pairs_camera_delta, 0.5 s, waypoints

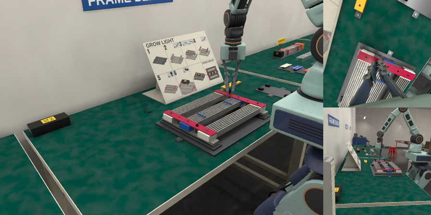R 294 -90 1106, 5 91 42, 98 3 -19, 8. Base. Camera 1302, -5 -90 -43

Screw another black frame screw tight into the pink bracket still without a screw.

position x=+1 y=+11 z=+5 grip=-8 | base forward=+0 left=+0 turn_left=+0.0
